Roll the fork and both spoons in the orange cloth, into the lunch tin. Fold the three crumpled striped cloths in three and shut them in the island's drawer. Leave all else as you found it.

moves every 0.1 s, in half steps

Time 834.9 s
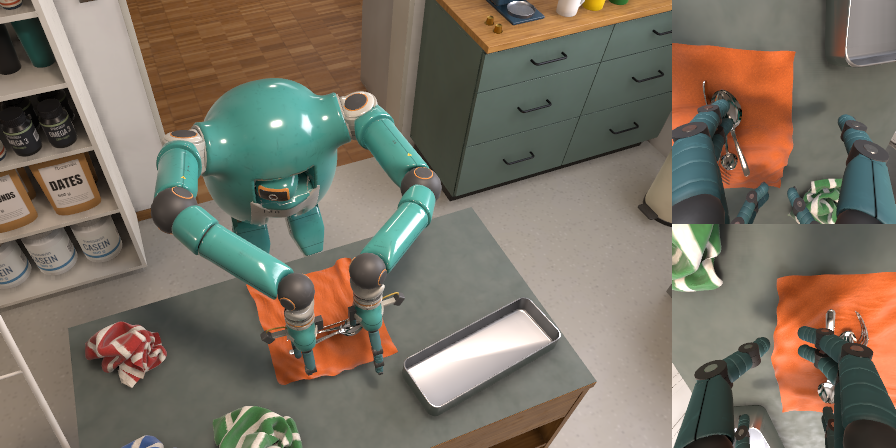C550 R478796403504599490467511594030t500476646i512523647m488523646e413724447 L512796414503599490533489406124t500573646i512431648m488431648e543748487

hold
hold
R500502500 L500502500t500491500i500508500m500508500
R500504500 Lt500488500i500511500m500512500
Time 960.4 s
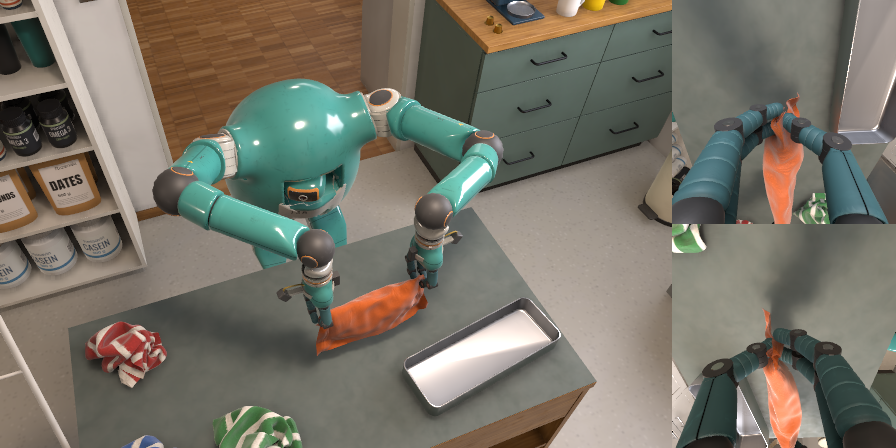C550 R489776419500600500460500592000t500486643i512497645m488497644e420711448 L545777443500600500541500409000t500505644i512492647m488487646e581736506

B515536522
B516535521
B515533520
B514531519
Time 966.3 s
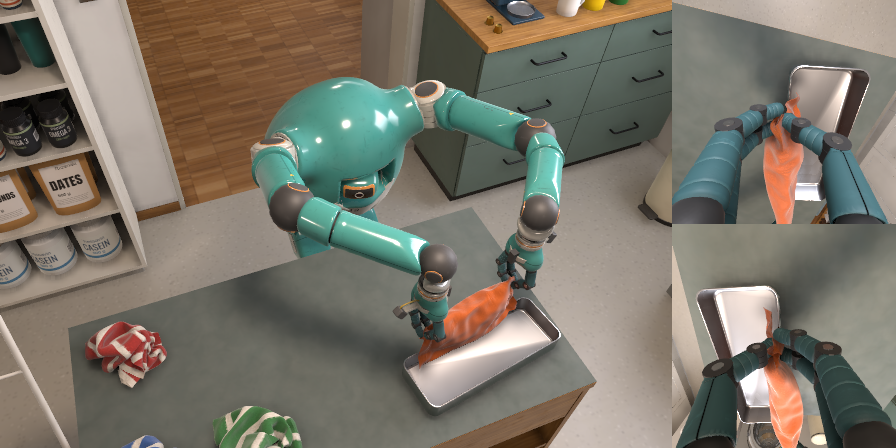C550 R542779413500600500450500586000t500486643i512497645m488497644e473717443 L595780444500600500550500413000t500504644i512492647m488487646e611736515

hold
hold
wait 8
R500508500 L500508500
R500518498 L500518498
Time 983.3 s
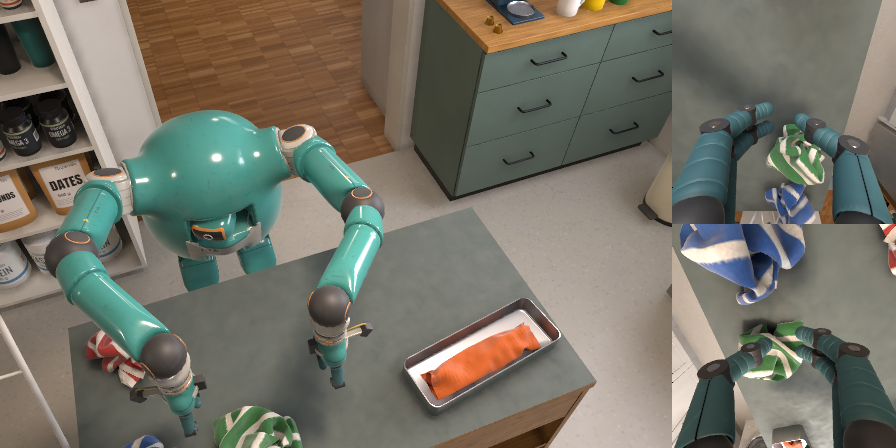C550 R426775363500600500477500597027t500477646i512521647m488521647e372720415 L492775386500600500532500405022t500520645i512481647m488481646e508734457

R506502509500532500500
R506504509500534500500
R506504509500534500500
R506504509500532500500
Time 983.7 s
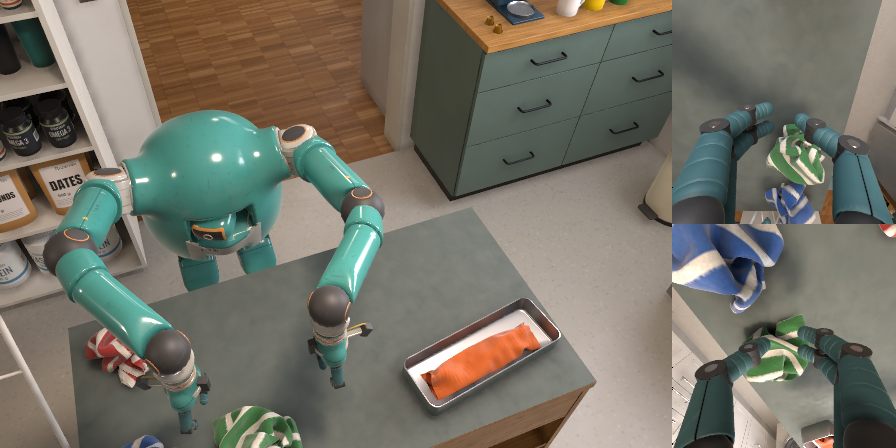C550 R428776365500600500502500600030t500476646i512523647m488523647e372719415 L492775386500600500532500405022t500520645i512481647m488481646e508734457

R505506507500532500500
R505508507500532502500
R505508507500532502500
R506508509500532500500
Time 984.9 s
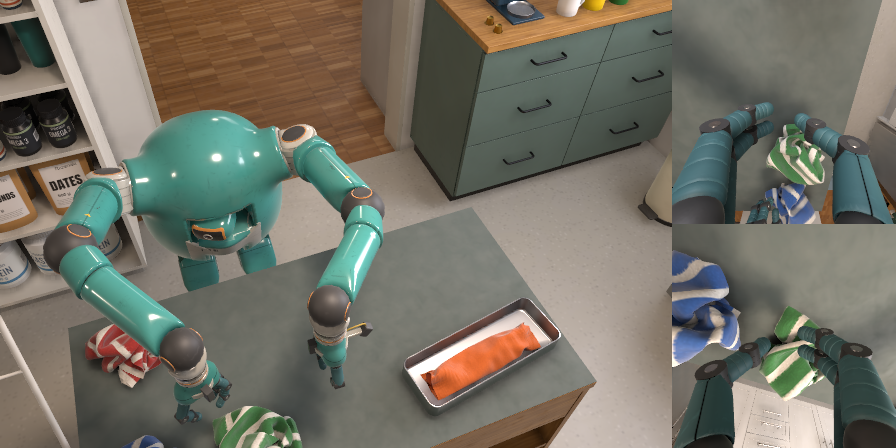C550 R431783370500600500571500570030t500476646i512523647m488523647e373716417 L492775386500600500532500405022t500520645i512481647m488481646e508734457

R505516507500532500500
R503518506500532500500
R503518506500532500500
R505520505500532500500
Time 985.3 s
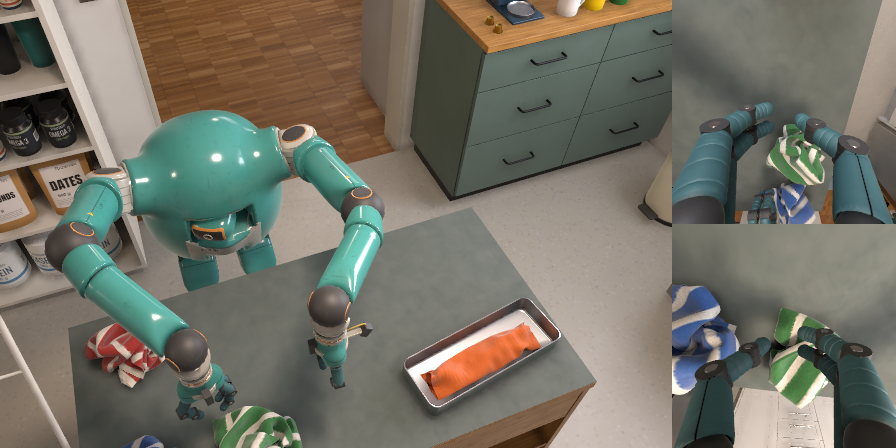C550 R432786371500600500585500553030t500476646i512523647m488523647e374716417 L492775386500600500532500405022t500520645i512481647m488481646e508734457

R505522505500530500500
R505532505500522500500
R503544506500514502500
R503554506500512502500
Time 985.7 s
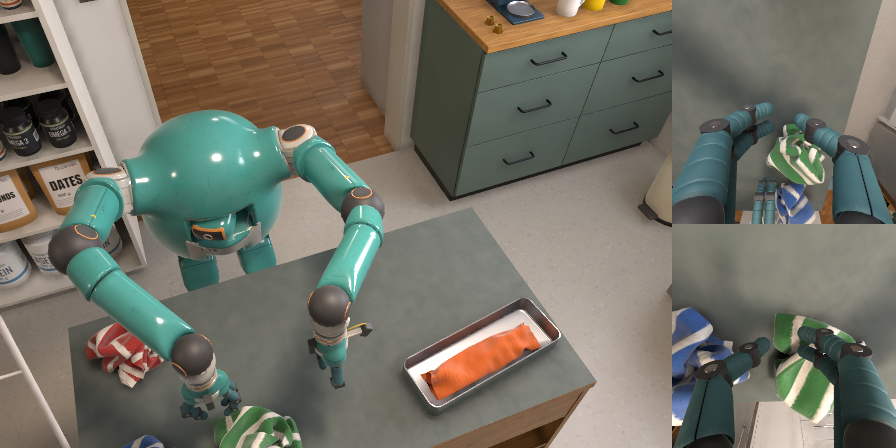C550 R433793373500600500593500538030t500476646i512523647m488523647e375718416 L492775386500600500532500405022t500520645i512481647m488481646e508734457

R503556506500510500500
R503536504
R500512500
hold
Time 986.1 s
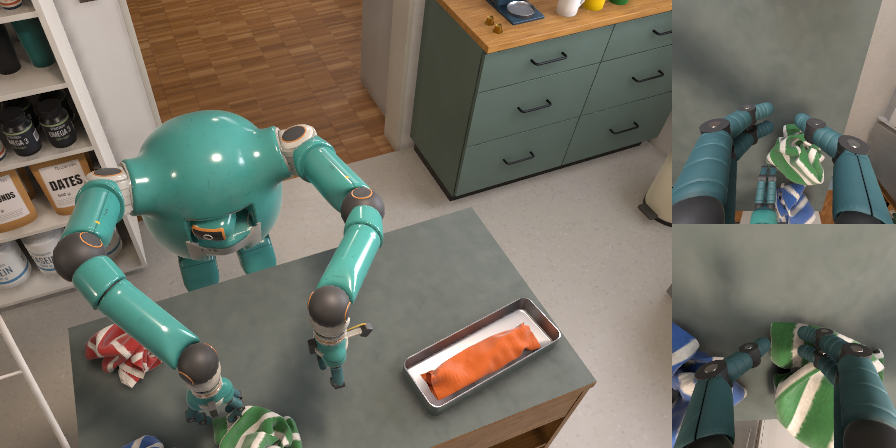C550 R433801373500600500594500534030t500476646i512523647m488523647e376721415 L492775386500600500532500405022t500520645i512481647m488481646e508734457

hold
hold
hold
R502500500
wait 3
R502506500500502500500
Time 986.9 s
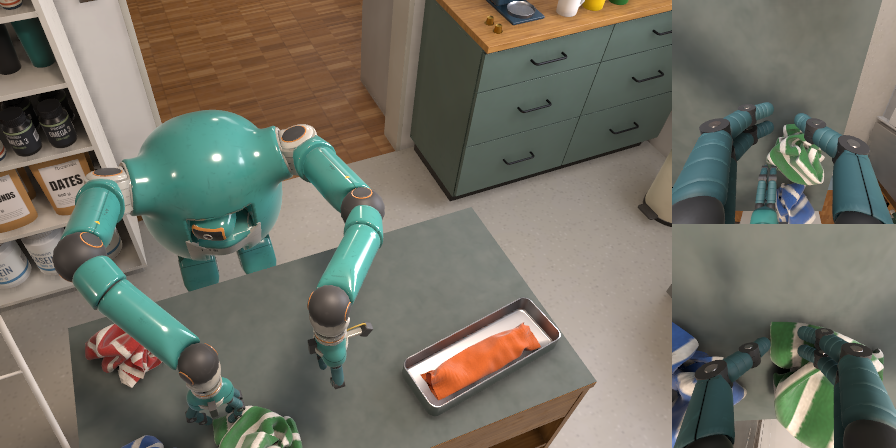C550 R434801373500600500594500534030t500476646i512523647m488523647e376721415 L492775386500600500532500405022t500520645i512481647m488481646e508734457

R502512500
R502516498
R502516498
R500516500
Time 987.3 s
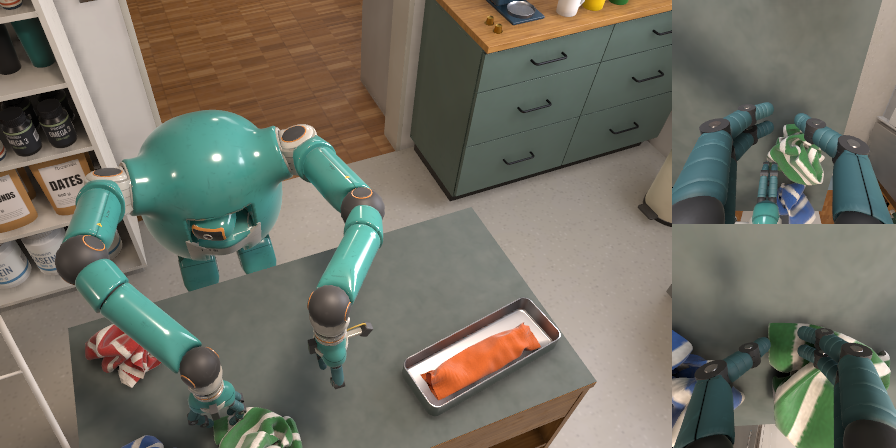C550 R434804373500600500594500533030t500476646i512523647m488523647e377722414 L492775386500600500532500405022t500520645i512481647m488481646e508734457

R500516500
hold
hold
hold
hold
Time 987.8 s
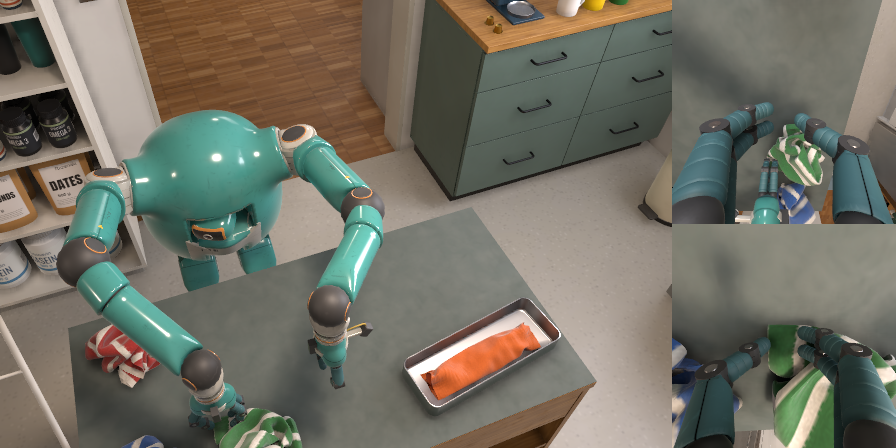C550 R434806373500600500594500533030t500476646i512523647m488523647e377723414 L492775386500600500532500405022t500520645i512481647m488481646e508734457

hold
R500502500
R500504500
R500504500
hold
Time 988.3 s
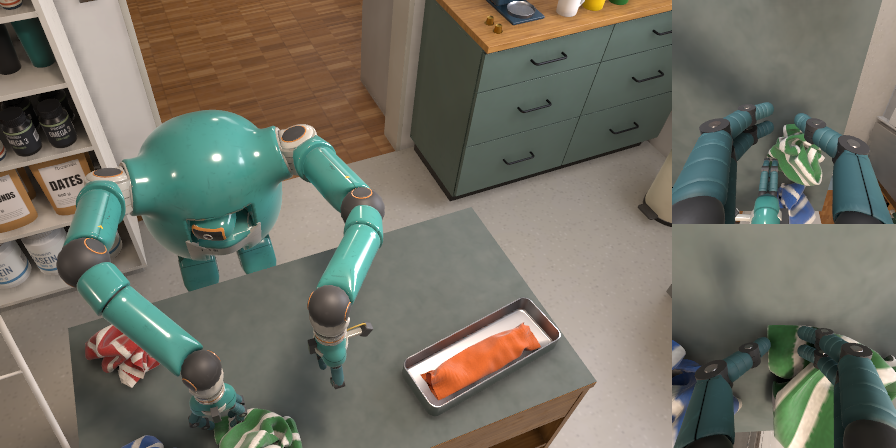C550 R434807373500600500594500533030t500476646i512523647m488523647e377724414 L492775386500600500532500405022t500520645i512481647m488481646e508734457

R500504500
hold
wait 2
Rt500505500i500494500m500495500
R500504500
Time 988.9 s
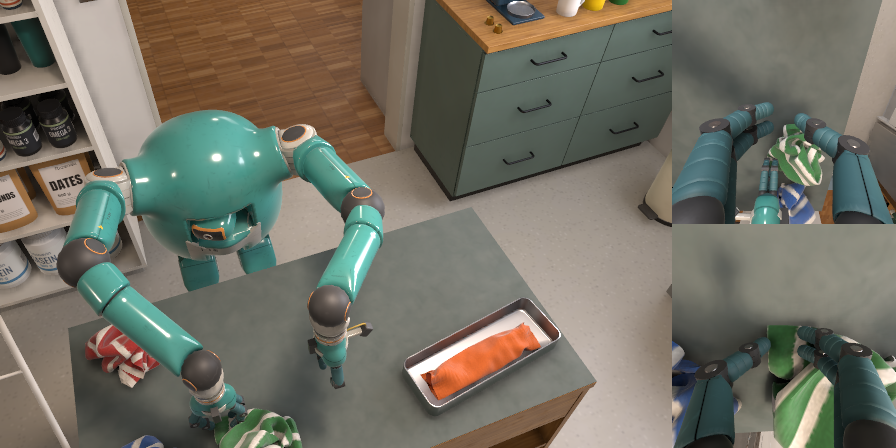C550 R434807373500600500594500533028t500477646i512522647m488522646e377724414 L492775386500600500532500405022t500520645i512481647m488481646e508734457

Rt500505500i500494500
Rt500505500i500494500m500495500
R498506498t500505500i500494500m500495500
Rt500505500i500494500m500495500
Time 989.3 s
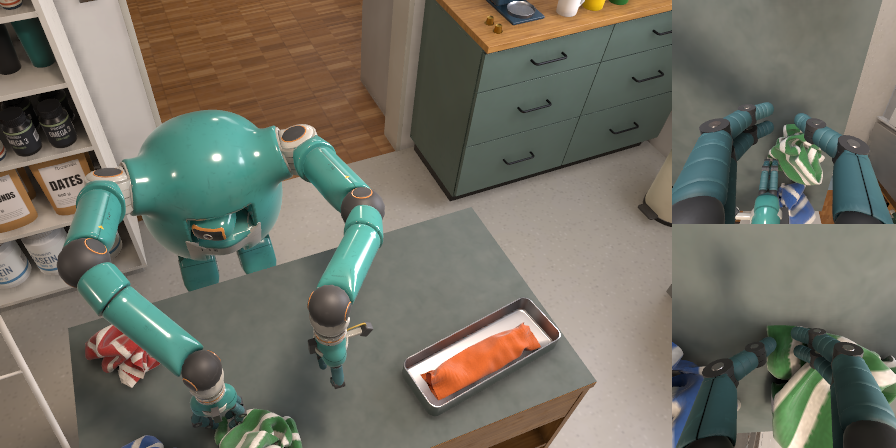C550 R434807373500600500594500533016t500483646i512515647m488518646e377724414 L492775386500600500532500405022t500520645i512481647m488481646e508734457

Rt500505500i500494499m500495500
Rt500505500i500493499m500495500
Rt500506500i500493499m500495500
Rt500506500i500495500m500499500
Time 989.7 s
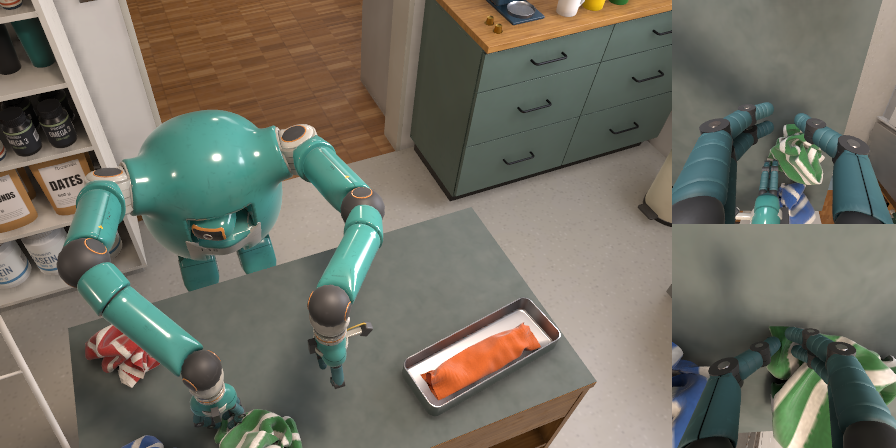C550 R434807373500600500594500533007t500488646i512509647m488515647e377724414 L492775386500600500532500405022t500520645i512481647m488481646e508734457

Rt500506499i500495500
Rt500506500i500495500
Rt500506500i500494500
R498506498t500506499i500498499
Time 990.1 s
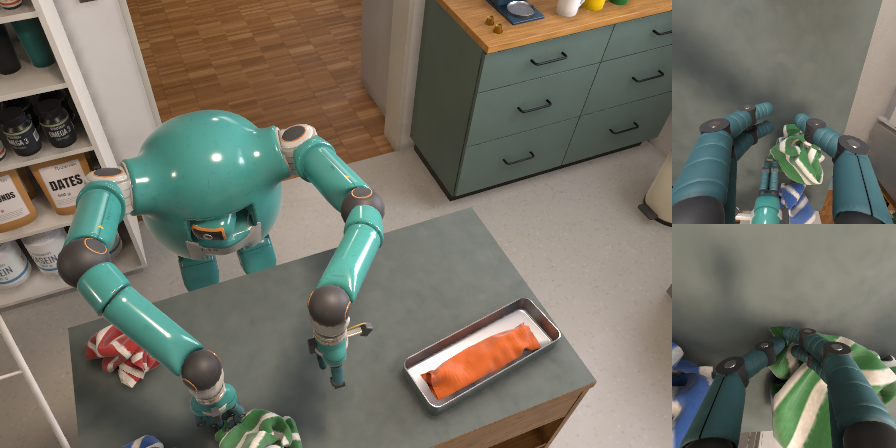C550 R434807373500600500594500533001t500493647i512507648m488515647e377724414 L492775386500600500532500405022t500520645i512481647m488481646e508734457

R498506498t500508496i500493497m500495498
Rt500517491i500484493m500486496
Rt500524485i500477489m500480492
Rt500523485i500477488m500481492
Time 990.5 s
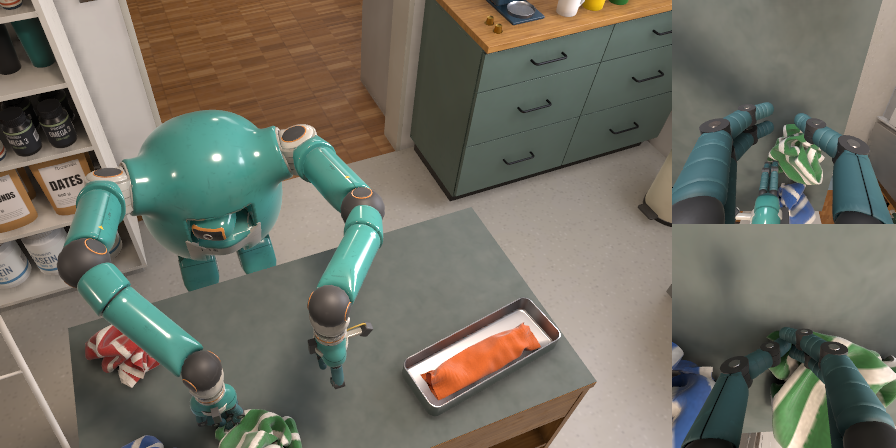C550 R434807373500600500594500533000t500500644i512501646m488511646e377724414 L492775386500600500532500405022t500520645i512481647m488481646e508734457

Rm500481491
hold
hold
R500506500
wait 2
R498504500500500500500
hold
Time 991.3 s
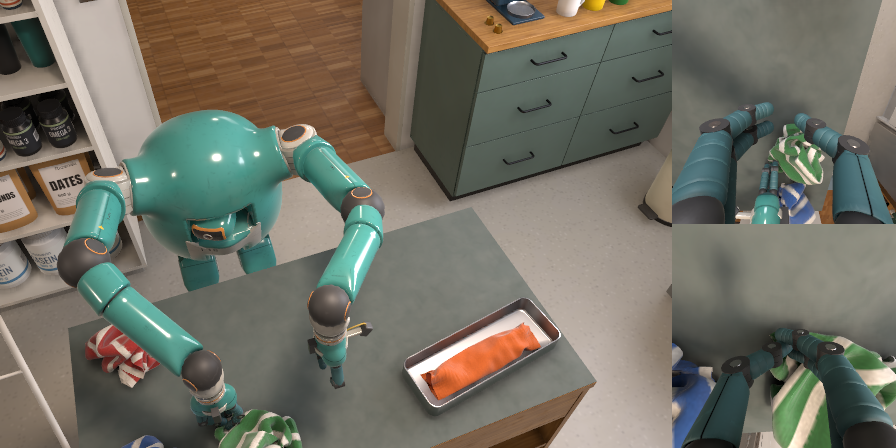C550 R434807373500600500594500533000t500502643i512499645m488511646e377724414 L492775386500600500532500405022t500520645i512481647m488481646e508734457

R500506498
hold
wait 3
R498498500
R500492502
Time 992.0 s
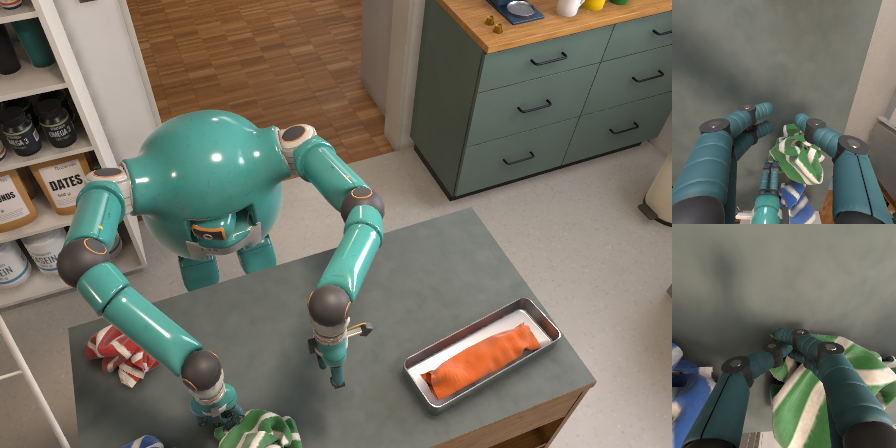C550 R434807373500600500594500533000t500502643i512499645m488511646e377724414 L492775386500600500532500405022t500520645i512481647m488481646e508734457

R502486502
R502484502
R502484502
R502484502
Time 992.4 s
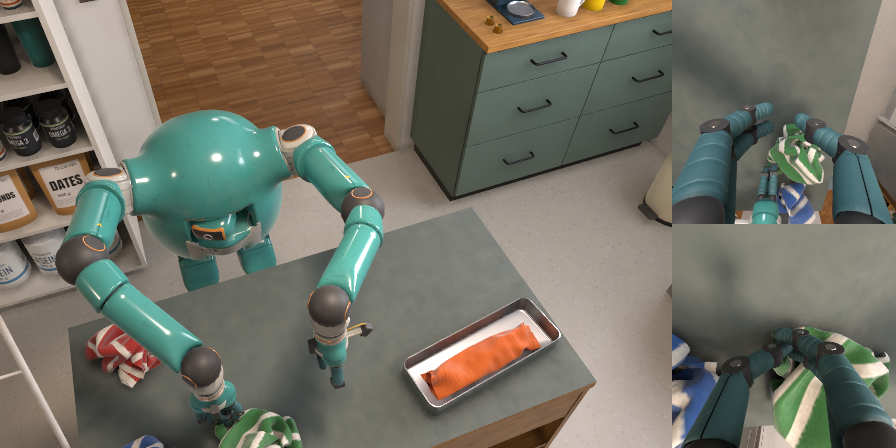C550 R434804373500600500594500533000t500502643i512499645m488510646e377722414 L492775386500600500532500405022t500520645i512481647m488481646e508734457

R500484502
R500486502
R500490500
hold
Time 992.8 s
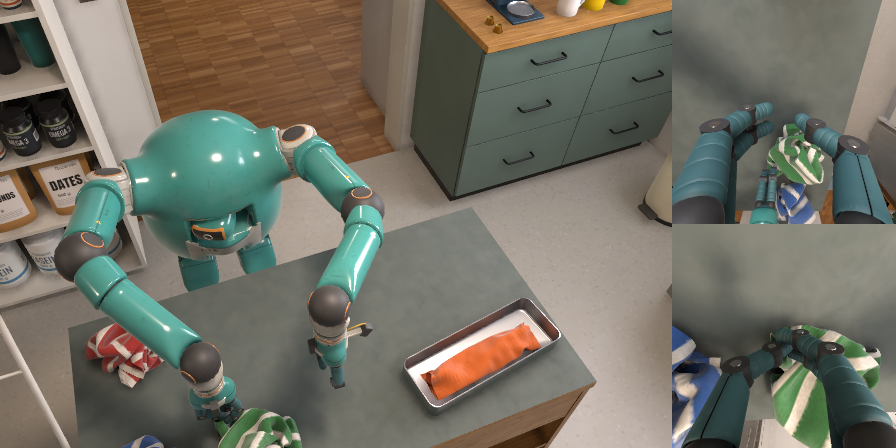C550 R435801374500600500594500533000t500502643i512499645m488510646e376721415 L492775386500600500532500405022t500520645i512481647m488481646e508734457

hold
hold
hold
R504478501 L511490516496500513500t500509500i500491500m500491500
R507456503 L521480535491500526500
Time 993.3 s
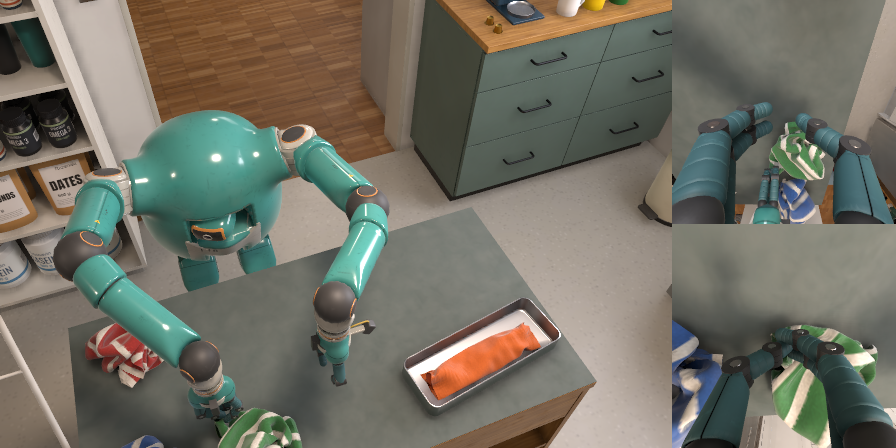C550 R435798373500600500594500533000t500502643i512499645m488510646e376720415 L493774388494600498532500405030t500524645i512477647m488478646e511735459

R509446504 L529474543488498533500
R507448505500500502500 L526476542490498532500
R506448501 L522478539490500532500
R506450501 L520480539490500532500
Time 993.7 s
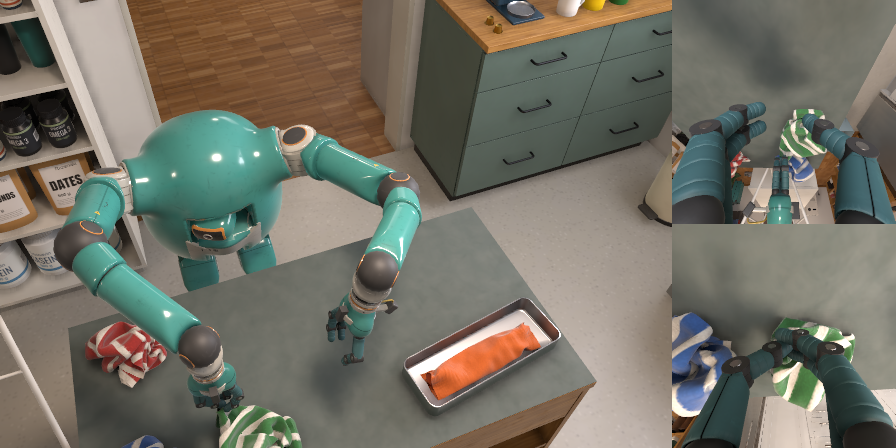C550 R436786374500600500594500533000t500502643i512499645m488510646e377716417 L498768397470595489533499406040t500529645i512472647m488472646e528737471

R507448503 L520480541490500532500
R507448505500498500500 L518480539490500532500
R507448505500496500500 L516482540490500532500
R507448507498492500500 L514484540490500532500
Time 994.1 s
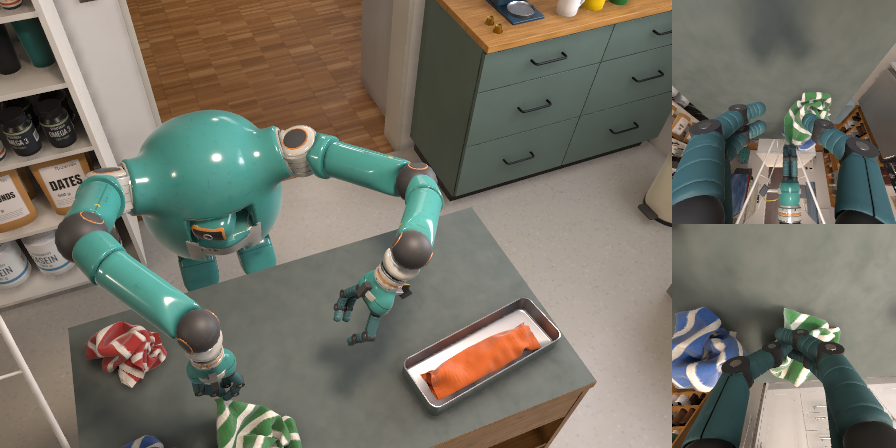C550 R438775375500600500594500535000t500502643i512499645m488510646e378712420 L501764406449584481533499406040t500529645i512472647m488472646e539742484

R506448511496490499500 L516484542490500532500
R505448515496490499500 L516484542490500532500
R503448518496492499500 L512484542490500532500
R504448520496492499500 L510486541490500532500
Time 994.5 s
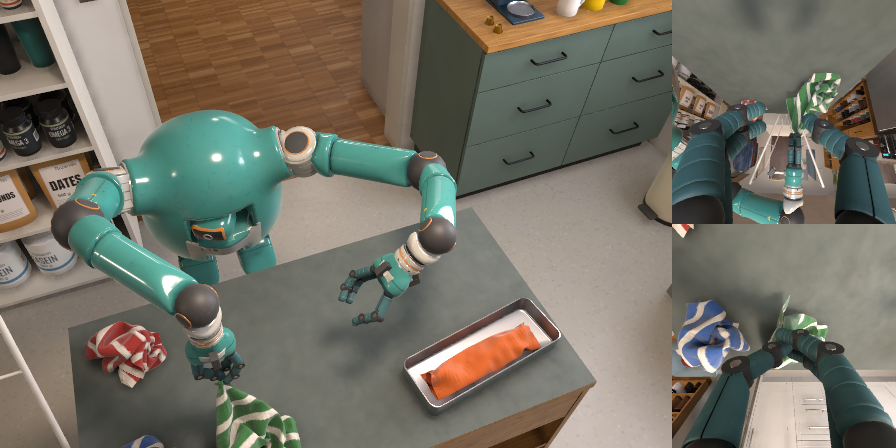C550 R439763379501600496591501541000t500502643i512499645m488510645e378707423 L504760415430567475534500406040t500529645i512472647m488472646e547746498

R504448522496490499500 L510488539490500532500
R503448524496490499500 L507492537490502532500
R501450524496490499500 L504496532490502531500
R501450524496490499500e488482512 L499498529490500531500
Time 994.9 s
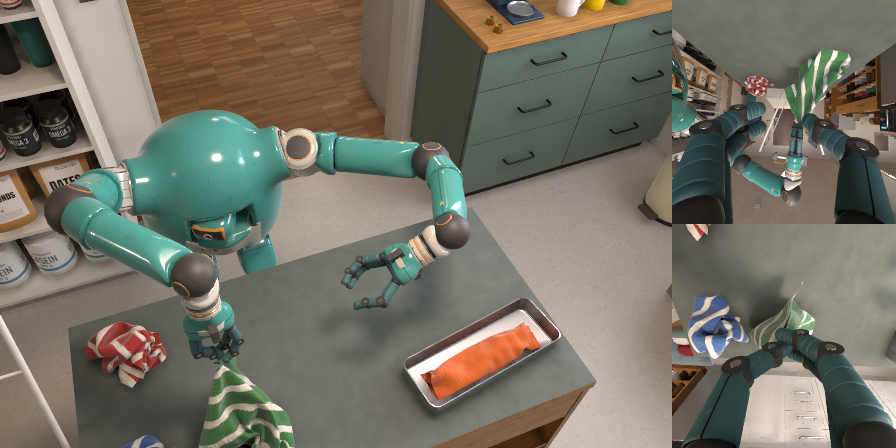C550 R440752384502600493588502548000t500502643i512499645m488510645e375701427 L504758422417547470533500406040t500529645i512472647m488472646e551750510

R501452524496486501500 L497500525491500528500
R501452524496484501500 L494502522492500524500
R499452527496482501500 L494502520492500522500
R497454529496482501500 L494502520492500522500
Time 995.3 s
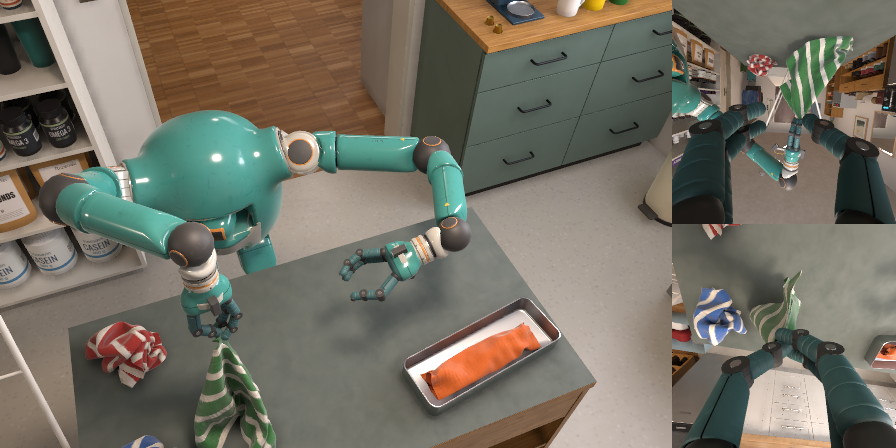C550 R439741389503599490581504559000t500502643i512499645m488510645e373697430 L503758427410529468534500406040t500529645i512472647m488472646e552753519

R496456531496482501500e486486511 L496502519494500522500
R496454531494482501500e483490507 L495504517494500522500
R494456532494482501500 L495504517492500522500
R494456534496482501500 L495502515492500522500
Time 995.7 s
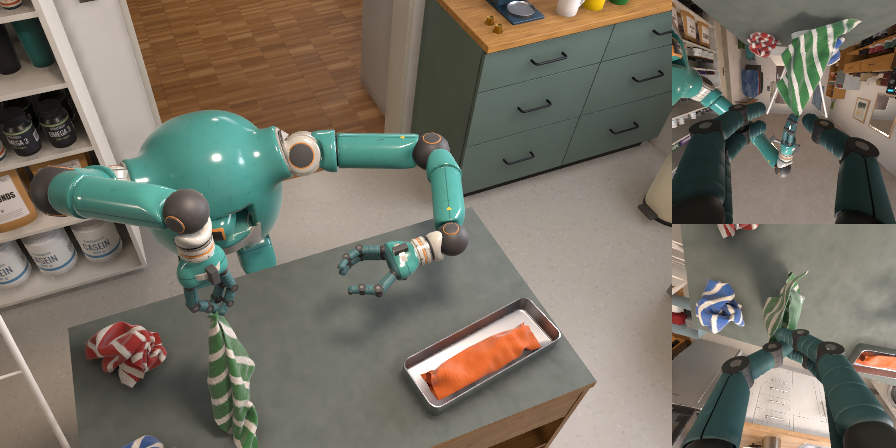C550 R438732397504599486572507569000t500503642i512499645m488508645e370694432 L502758431407512466534500406040t500529645i512472647m488472646e553755525

R495456536496482501500t500518488 L494502513492500522500
R495462536496484501500e487494505 L496502511494500520500e500510512
R496476521498490500500e491502498 L499502506496500513500e501504506
Re498502498
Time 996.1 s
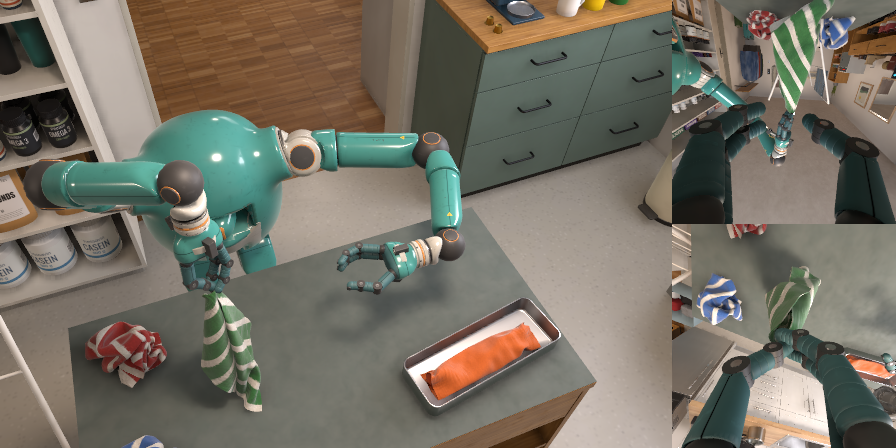C550 R437725402505599484565509575000t500503642i512499645m488508645e367692434 L501758433406500466534500406040t500529645i512472647m488472646e553757527

hold
hold
R500500502
hold
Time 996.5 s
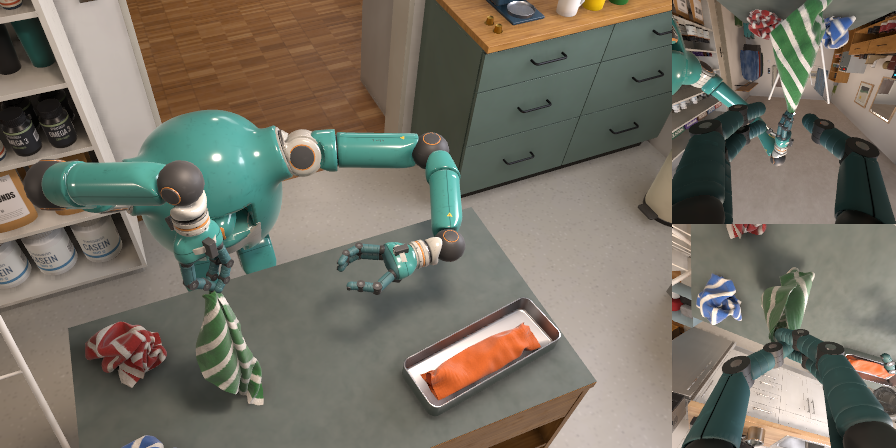C550 R437725402505599484565508575000t500503642i512499645m488508645e367692434 L501758433406500466534500406040t500529645i512472647m488472646e553757527

hold
hold
hold
hold
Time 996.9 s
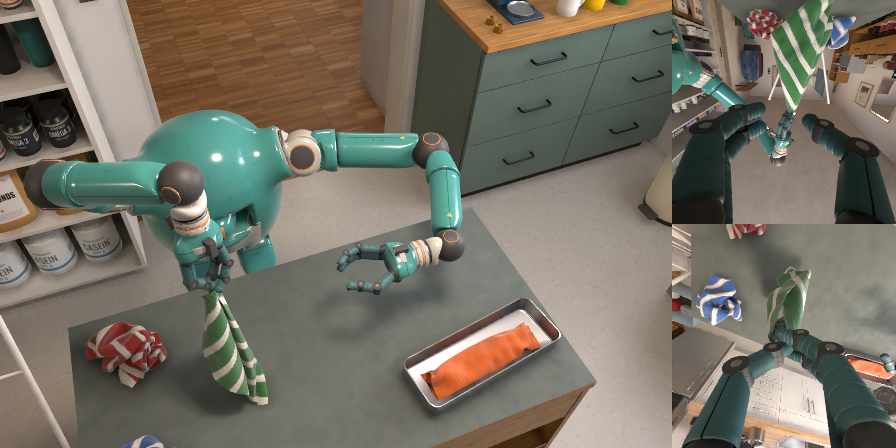C550 R437725402505599484565508575000t500503642i512499645m488508645e367692434 L501758433406500466534500406040t500529645i512472647m488472646e553757527

hold
hold
hold
hold
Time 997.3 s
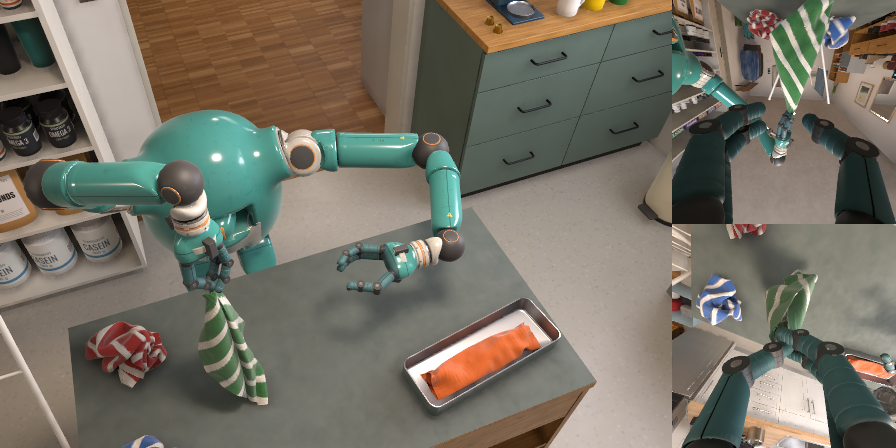C550 R437725402505599484565508575000t500503642i512499645m488508645e367692434 L501758433406500466534500406040t500529645i512472647m488472646e553757527

hold
hold
hold
hold
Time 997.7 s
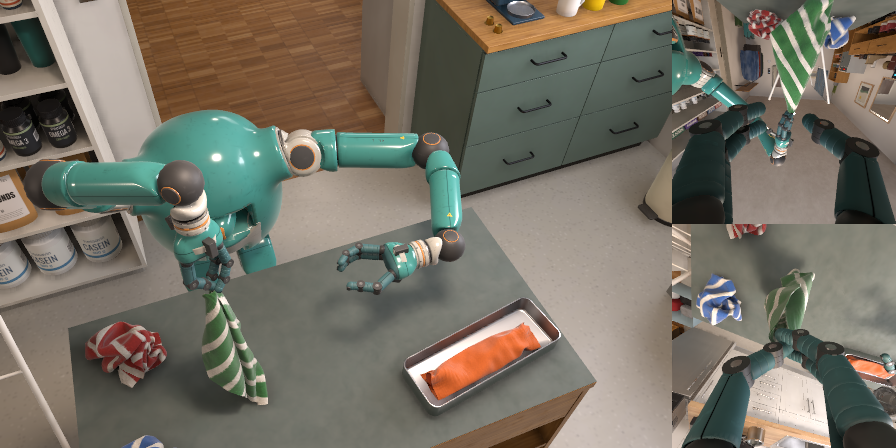C550 R437725402505599484565508575000t500503642i512499645m488508645e367692434 L501758433406500466534500406040t500529645i512472647m488472646e553757527

hold
hold
hold
hold
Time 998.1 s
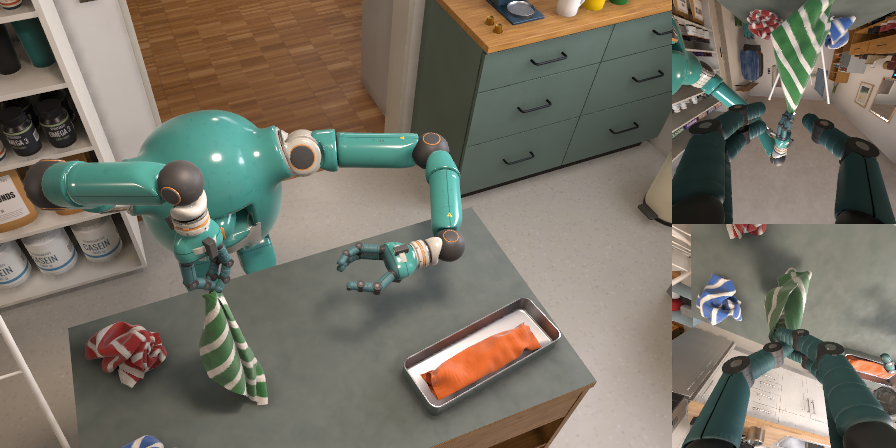C550 R437725402505599484565508575000t500503642i512499645m488508645e367692434 L501758433406500466534500406040t500529645i512472647m488472646e553757527

hold
hold
hold
hold
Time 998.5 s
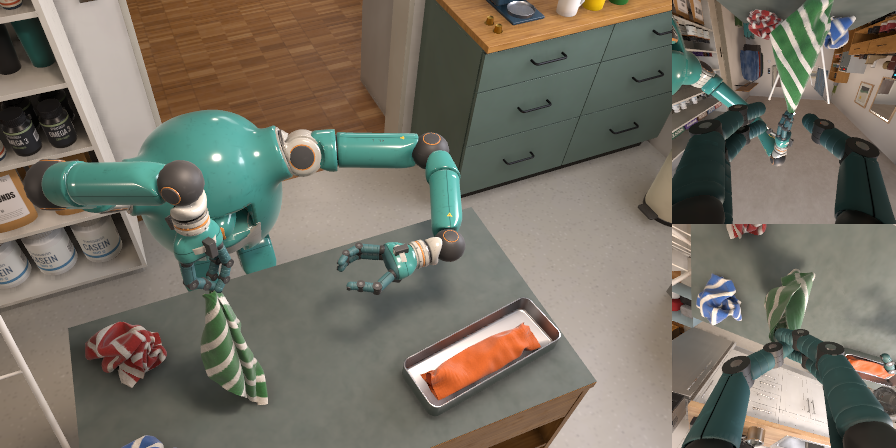C550 R437725402505599484565508575000t500503642i512499645m488508645e367692434 L501758433406500466534500406040t500529645i512472647m488472646e553757527

hold
hold
hold
hold
hold
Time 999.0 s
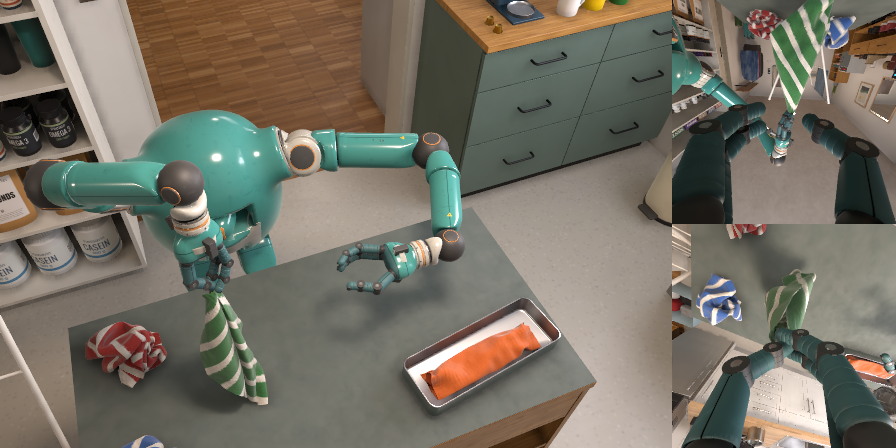C550 R437725402505599484565508575000t500503642i512499645m488508645e367692434 L501758433406500466534500406040t500529645i512472647m488472646e553757527

hold
hold
hold
hold
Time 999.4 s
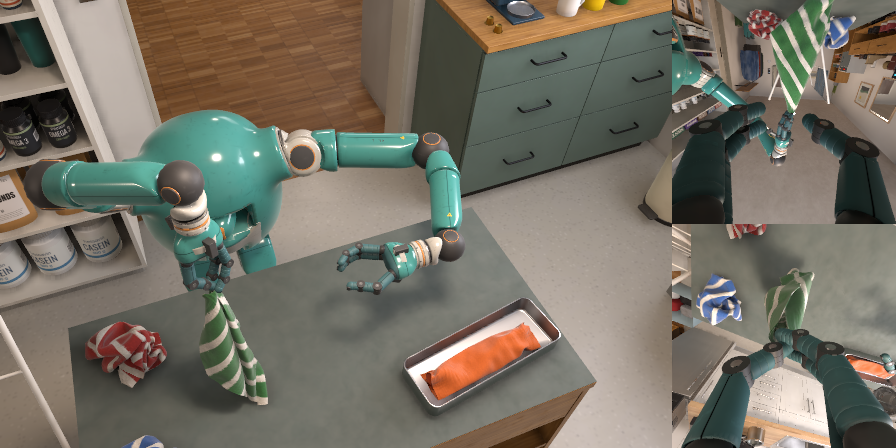C550 R437725402505599484565508575000t500503642i512499645m488508645e367692434 L501758433406500466534500406040t500529645i512472647m488472646e553757527

hold
hold
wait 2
R500498498500514498500 L482502503
R502496498499528496500 L467502508
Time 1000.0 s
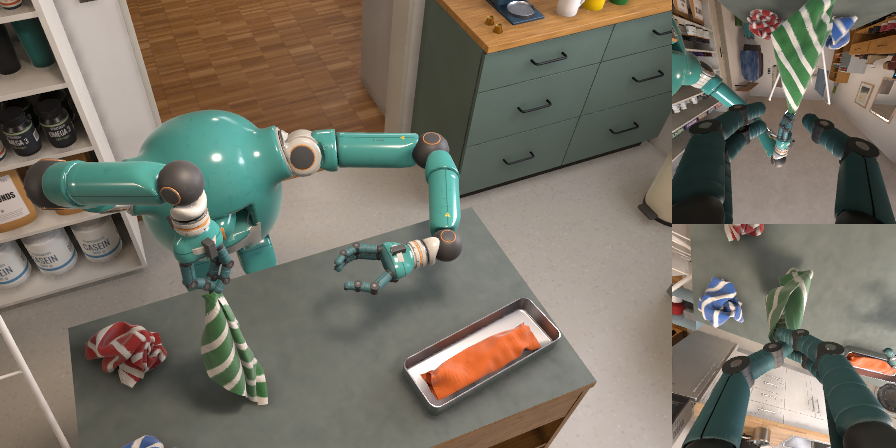C550 R437725402505599484571508570000t500503642i512499645m488508645e367692434 L499758433406500466534500406040t500529645i512472647m488472646e553757528

R502494498501532494500 L463502509
R502494498501532494500 L463502509
R499494496501532496500 L463502507
R500496498501532496500 L465500507
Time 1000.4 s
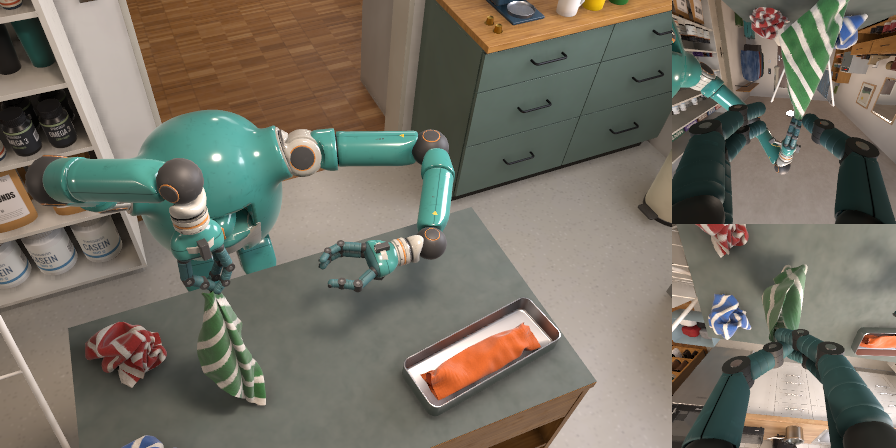C550 R437723402505598483586504552000t500503642i512499645m488509646e368691435 L490758435406500466534500406040t500529645i512472647m488472646e553756529

R502496498503532495500 L465502509
R502494498503532493500 L463502509
R502494498501532494500 L463502507
R500494498501532496500 L463502509500502500500
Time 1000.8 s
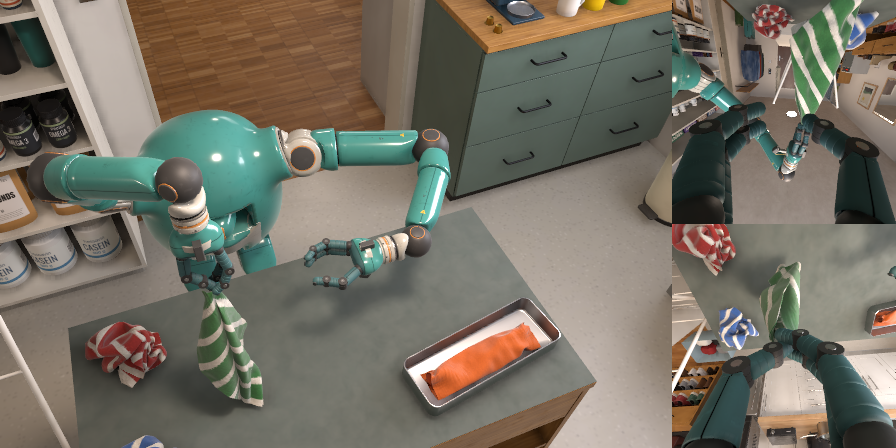C550 R438722401506598483596499529000t500503642i512499645m488509646e369690436 L482759437406500467533500406040t500529645i512472647m488472646e553756530

R500496498501532496500 L463502509
R501496496501532496500 L463502509
R501494496501532496500 L463502507
R500494498501530496500 L467502506
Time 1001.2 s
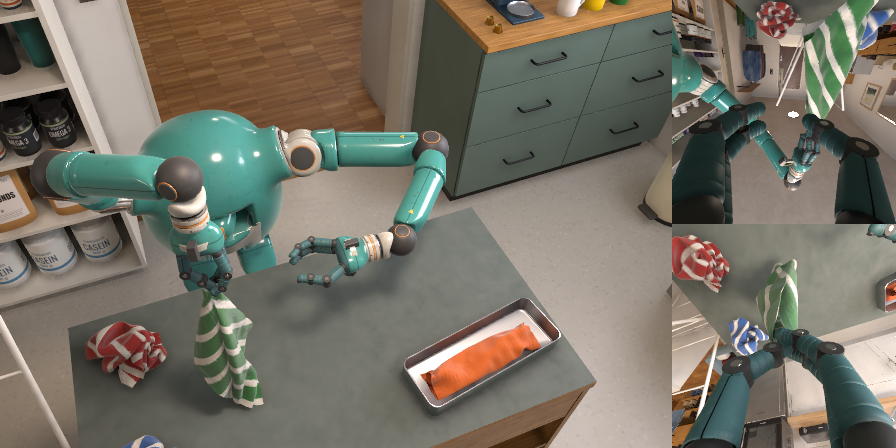C550 R438721400505598483600495505000t500503642i512499645m488509646e370690437 L474759439406500467533500406040t500529645i512472647m488472646e553757529

R500498500501518496500 L478500504
R500500500500506498500
R500500500
hold
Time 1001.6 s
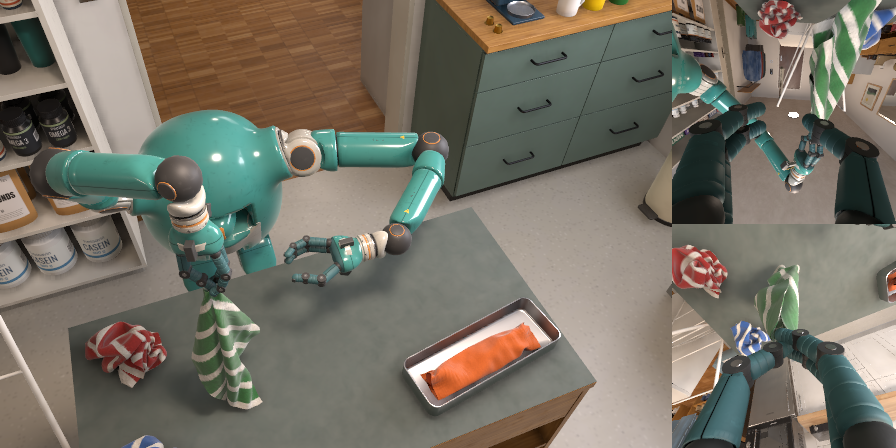C550 R438721400506598483600494500000t500503642i512499645m488509646e370689438 L472759439406500467533500406040t500529645i512472647m488472646e553757529

hold
hold
hold
L502500502
